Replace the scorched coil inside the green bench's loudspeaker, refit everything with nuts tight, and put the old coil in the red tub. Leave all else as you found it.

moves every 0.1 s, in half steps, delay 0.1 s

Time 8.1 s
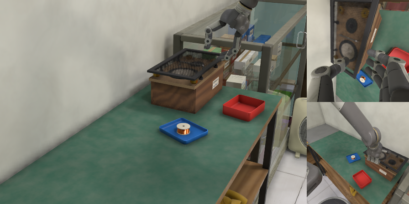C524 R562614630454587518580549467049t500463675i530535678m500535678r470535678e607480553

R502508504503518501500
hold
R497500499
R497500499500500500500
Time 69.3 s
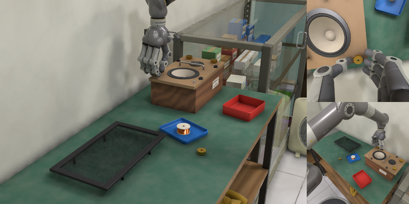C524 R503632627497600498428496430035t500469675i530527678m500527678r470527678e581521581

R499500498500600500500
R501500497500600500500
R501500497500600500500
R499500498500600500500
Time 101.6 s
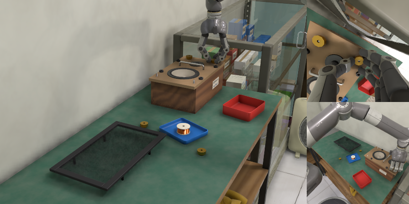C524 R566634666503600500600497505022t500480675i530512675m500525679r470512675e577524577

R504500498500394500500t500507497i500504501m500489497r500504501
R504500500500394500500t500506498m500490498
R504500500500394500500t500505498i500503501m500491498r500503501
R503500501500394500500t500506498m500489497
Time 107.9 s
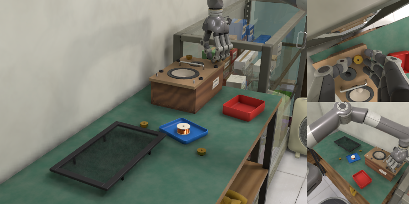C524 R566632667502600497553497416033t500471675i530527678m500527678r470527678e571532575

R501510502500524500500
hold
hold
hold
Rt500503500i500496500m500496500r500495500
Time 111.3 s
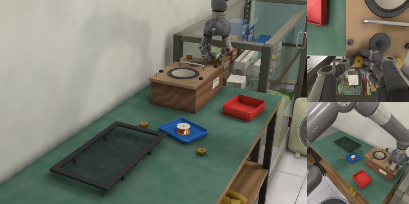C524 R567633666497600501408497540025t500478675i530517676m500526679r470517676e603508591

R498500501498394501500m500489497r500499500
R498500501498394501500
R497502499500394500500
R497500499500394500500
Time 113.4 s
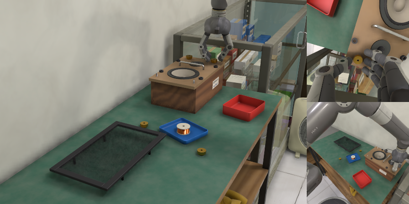C524 R567631666497600501406496533033t500471676i530526677m500528678r470526677e605507592

R499500498500610500500
R499500498500610500500
R497500499500608500500
R497500499500608500500
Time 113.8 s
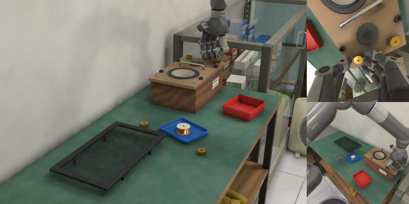C524 R567631666499600503462497592033t500471676i530527678m500528678r470527678e597508586

R498500501500608500500e454524473
R498500501500608500500
R498500501500608500500
R500500500500610500500
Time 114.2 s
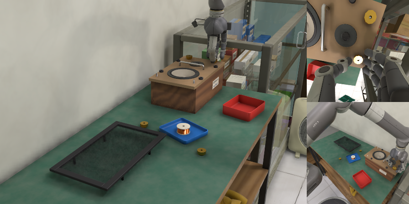C524 R566631666501600503542497591033t500471676i530527678m500528678r470527678e587513581

R498500501500610500500
R498500501499608498500
R500502500499608498500
R499502503502608499500
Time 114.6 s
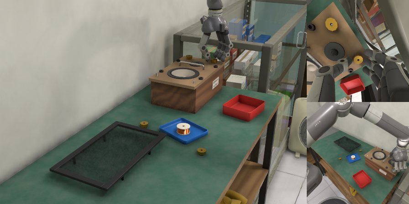C524 R566631666503600501596497529033t500471676i530527678m500528678r470527678e580520578

R501500502502608499500
R501500502500608500500
R501500502500608500500
R501502502500604500500
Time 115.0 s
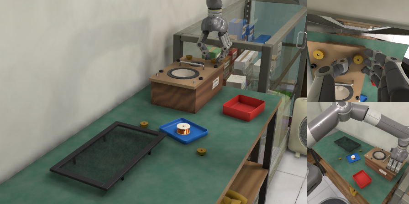C524 R566631666503600498586497449033t500471676i530527678m500528678r470527678e574528576

R501508502500578500500
R503514501500548500500
R503510501500522500500
hold
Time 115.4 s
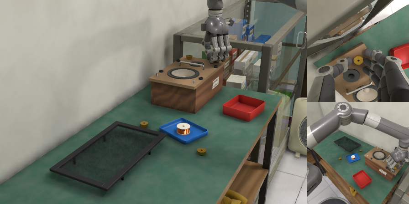C524 R566633667502600497542496409033t500471676i530527678m500528678r470527678e571534575

hold
Rt500504500i500496500m500496500r500496500
Rt500505500i500495500m500490500r500495500
Rt500505500m500495500r500495500
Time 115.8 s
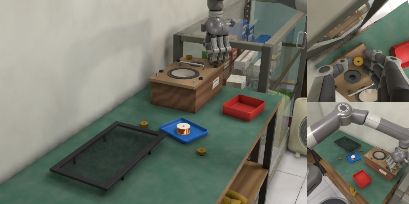C524 R566633667501600497540497408030t500472676i530525678m500526678r470525678e571535575

Rt500505500i500495500m500501500r500495500
Rt500505500i500495500r500495500
Rt500502499i500500499m500497499r500499500
Rt500504498i500500499m500492498r500499499
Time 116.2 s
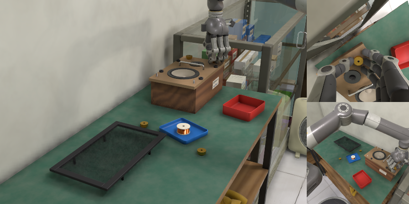C524 R566633667501600497540497408026t500477676i530519678m500526679r470519678e571534575

Rt500507497i500498499m500490498r500498499
R499500498500494500500t500509496r500497498
R499500498500456500500t500510497i500497499m500491498r500497499
R499500498500414500500
R499500498500396500500
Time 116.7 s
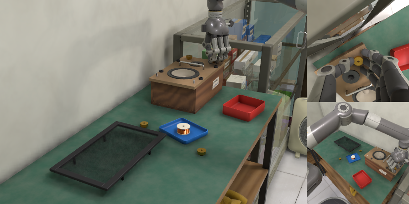C524 R566633667502600497553496415023t500478675i530518677m500524679r470517676e571533575

R501500497500394500500i500499500m500490497
R501500497500394500500
R501500497500394500500
R501500497500394500500
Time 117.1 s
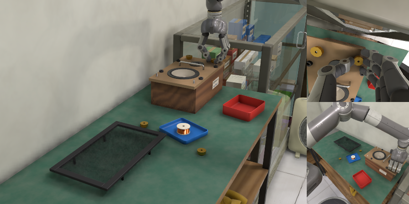C524 R566633666504600499598496478023t500478675i530517676m500524679r470516676e576525577

R501500497500394500500e525468509
R501500497500394500500
R502500499498394501500
R504500498498394501500
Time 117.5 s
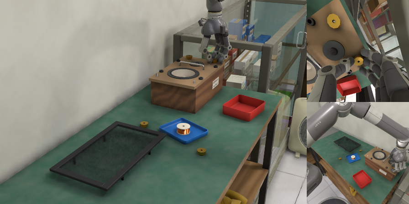C524 R566633666503600502583496556023t500478675i530516676m500524679r470516676e582518579

R504500500500394500500
R503500501500394500500
R503500501500394500500
R503500501498394501500
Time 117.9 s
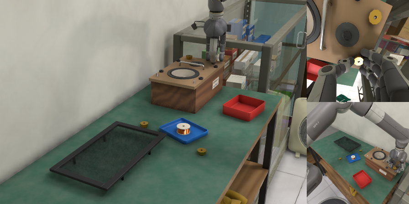C524 R566633666501600504516496599023t500478675i530516676m500525679r470516676e590512583

R501500502498394501500
R501500502500394500500
R501500502500394500500
R501500502498394501500
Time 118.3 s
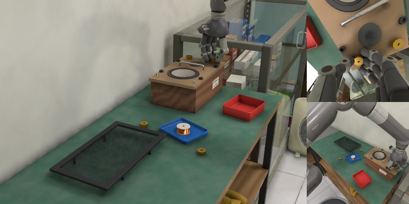C524 R567633666498600503439497579023t500478675i530516676m500524678r470516676e599508588

R499500503498394501500
R499500503500394500500
R499500503500394500500
R498500501500394500500
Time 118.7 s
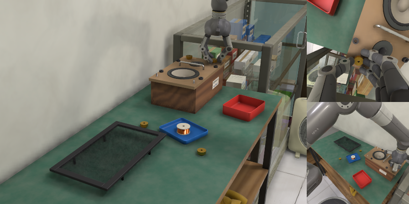C524 R567633666497600501401497511023t500478675i530516676m500524678r470516676e608508594

R498500501500394500500e522508520
R498500501500394500500
R497500499500402500500
R497500499500438500500
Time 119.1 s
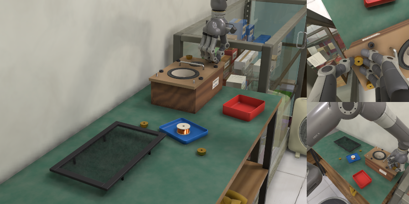C524 R567633667497600498424497435023t500478676i530516676m500524678r470516676e614509599

hold
hold
hold
R499498498t500504499m500495499
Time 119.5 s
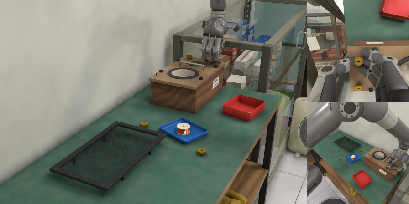C524 R567633667498600498444497417023t500478676i530516676m500524678r470516676e615510600

R499496498498502501500t500499500m500499500
R499492498498514501500t500499500i500502500m500501500r500502500
R500488500496534502500t500498500i500503500m500503500r500503500
R502490499498568501500t500497499i500505500m500504499r500505500
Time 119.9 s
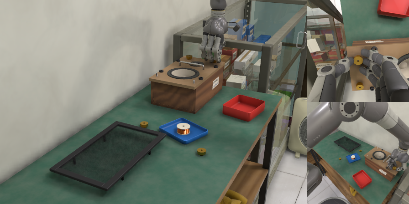C524 R567632667497600497438496422026t500476676i530517676m500525679r470517676e615510600

R503496496500596500500t500495500i500506501r500507501
R500500496500606500500i500507501m500501500r500507501
R502500499500608500500t500497500m500499500r500506501
R502500499500610500500i500504501r500504501
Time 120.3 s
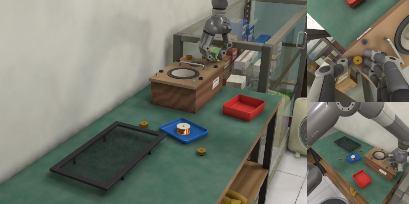C524 R567631666495600499402495482033t500472676i530524677m500528678r470524677e612507596

R501498497500608500500
R498498496500608500500
R499500498500610500500
R499502498500608500500
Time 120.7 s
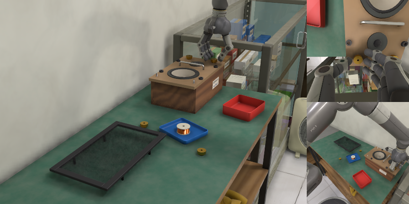C524 R567631666496600503421495561033t500471676i530526678m500527678r470526678e604506590

R499500498500608500500
R497498499500610500500
R497500499499608498500
R497502499499608498500
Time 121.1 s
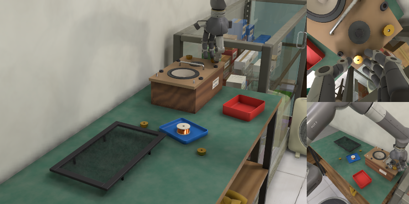C524 R567631666499600505492495600033t500471676i530526678m500527678r470526678e595508584

R497500499502610499500
R498500501502608499500e453532476
R498500501500608500500
R496502502500608500500
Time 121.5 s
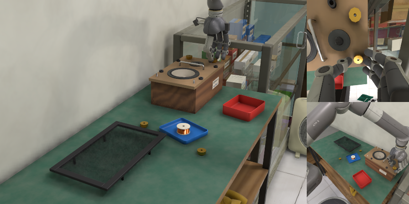C524 R566631666504600504568495573033t500471676i530526678m500527678r470526678e585514579

R499500503500610500500
R501500502500610500500
R499500503500608500500
R499502503500608500500
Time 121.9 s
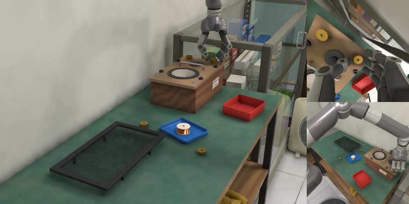C524 R566631666505600500600495499033t500471676i530526678m500527678r470526678e578522577

R501500502500608500500
R503500501500608500500
R503502501500604500500
R501508502500578500500
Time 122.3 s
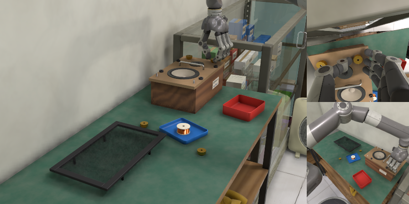C524 R566631666503600496567495426033t500471676i530526678m500527678r470526678e573530576

R501514502500548500500
R500510500500522500500
hold
R500498500500500500500
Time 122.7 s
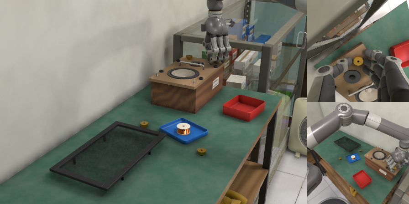C524 R566633667502600495540495408033t500471676i530526678m500527678r470526678e571535576

hold
Rt500504500i500496500m500495500r500496500
Rt500505500
Ri500496500m500495500r500495500
Rt500505500i500496500m500500499r500495500
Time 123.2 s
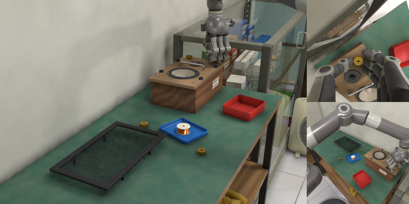C524 R566633667502600495540495408027t500474676i530523678m500525678r470523678e571535576

Rt500505500i500496500m500500499r500495500
Rt500499500i500496500
Rt500502499i500500499m500496500r500500499
Rt500506498i500499499m500493499r500499499
R500500500500492500500t500510496i500498498m500492498r500498498
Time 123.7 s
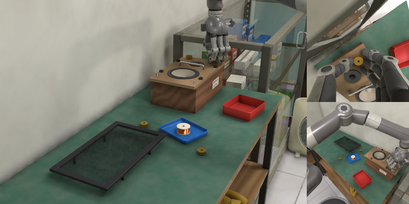C524 R566633667502600495540495408026t500476676i530519678m500525678r470518678e571535576

R500500500500454500500i500497499r500497499
R499500498500412500500t500510497m500492498
R501500497500394500500t500509497e512472501
R501498497500392500500
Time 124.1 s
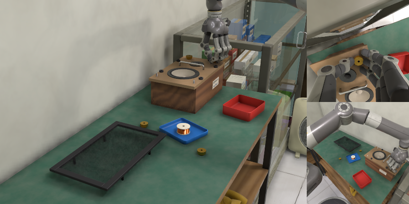C524 R566633667503600496569495427023t500478675i530517676m500525678r470516676e573532576

R501500497500392500500r500499500
R501500497500390500500
R501498497500390500500i500499500
R501498497500392500500
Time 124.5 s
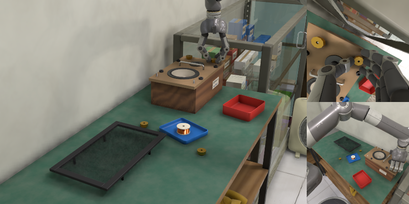C524 R566633666505600500600495502023t500478675i530517676m500525678r470515676e576524577

R504498498500392500500
R504498498501392502500
R503500501501392502500
R503498501500392500500
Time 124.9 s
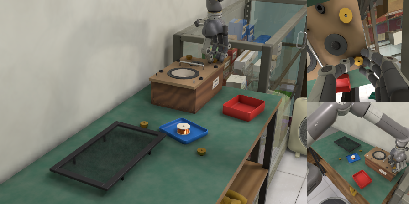C524 R566633666504600504566495575023t500478675i530516676m500525679r470515676e583516579

R503498501500390500500
R503498501498390501500
R503498501498392501500
R501500502500392500500m500490497
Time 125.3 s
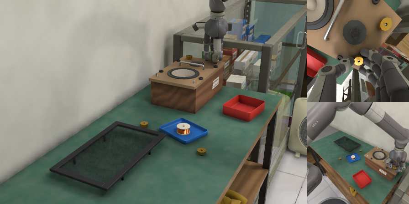C524 R567633666499600505489495599023t500478675i530516676m500525679r470515676e593509584

R501498502500392500500
R501498502500390500500
R499498503498392501500
R499498503498392501500
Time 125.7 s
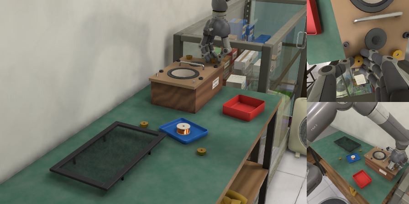C524 R567633666496600504419495558023t500478675i530516676m500525679r470515676e603506590

R499500503500392500500
R498500501500392500500
R498500501500392500500
R498500501500398500500
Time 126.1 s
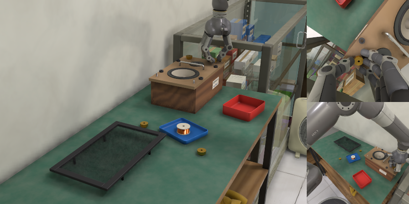C524 R567633666495600499402495480023t500478675i530516676m500525679r470515676e611508596

R498496501500438500500
R499492498500478500500
R499484498
R499482498
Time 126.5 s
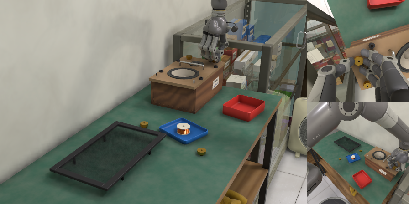C524 R567632667496600497424495436023t500479675i530516676m500525679r470515676e615509599

R500488500
R500496500
hold
hold
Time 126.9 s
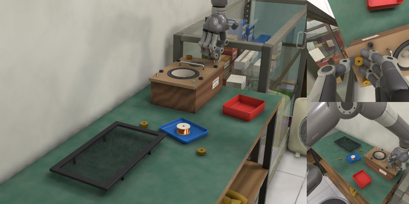C524 R567629667496600497423495436023t500479675i530516676m500525679r470515676e615508598

R500470487500516500500
R498442471500530500500
R494440442500542500500
R490462414497550499500
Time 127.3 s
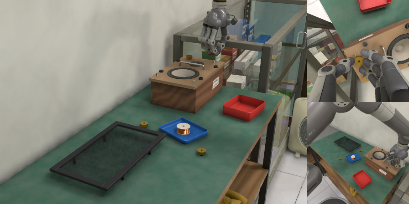C524 R566622662495600498414495448023t500479675i530516676m500525679r470515676e616503594

R485486401497548499500
R486500398500546500500
R488510397500542500500
R489514399499540498500
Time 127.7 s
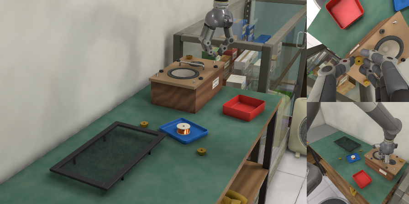C524 R563619641494600500402494483023t500479675i530516676m500525679r470515676e614490580

R487518400499538498500
R486520398498536501500
R487522400498538501500
R488522402500538500500
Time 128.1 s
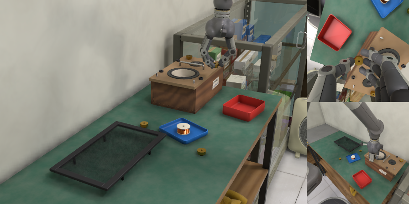C524 R561623619494600501401494511023t500479675i530516676m500525679r470515676e611484568

R486530403499540498500t500507498m500489496
R487538405499542498500
R488550411498544501500e457508458
R490558419498544501500e451518463
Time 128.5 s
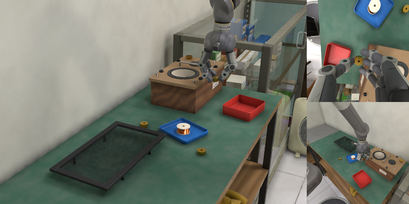C524 R558631598495600502409495542023t500479675i530516676m500525678r470515676e606482558

R490570431500546500500e443530474
R493580445500546500500
R495586462500544500500
R498586476500538500500
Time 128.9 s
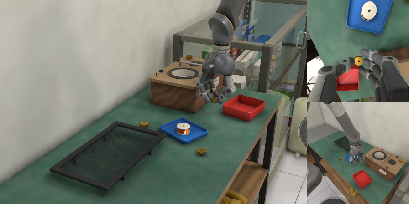C524 R556647583497600504429495570023t500479675i530516676m500525678r470515676e593488551

R498572488500526500500
R499556494498516501500
R499536498
R501520502
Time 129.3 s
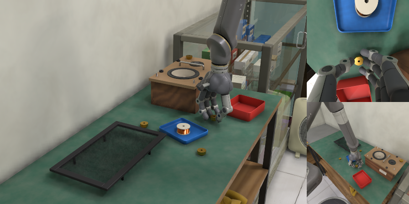C524 R556662581498600504443496582023t500479675i530516676m500525678r470515676e582500554

R502510499
hold
hold
hold
Rt500505498m500492498
